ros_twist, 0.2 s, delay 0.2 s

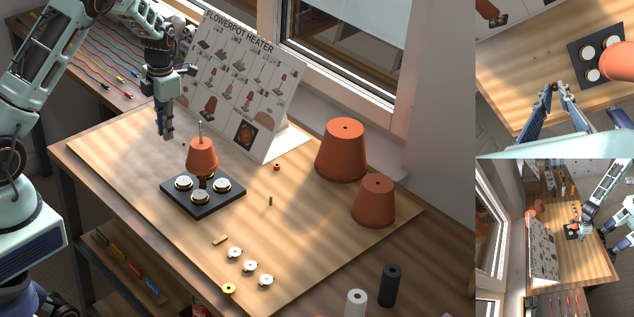R 536 113 125, 1 0 -100, -18 -98 0, 17. Base. Camera -378 -1082 1217, 55 56 -62, 71 -70 0

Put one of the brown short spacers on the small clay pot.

twist: {linear: {x: -0.009, y: -0.135, z: 0.178}, angular: {x: -0.02, y: -0.01, z: -0.02}}
gripper: {position: 0.007}
cmd_vel: {linear: {x: 0.000, y: 0.000}, angular: {z: 0.00}}
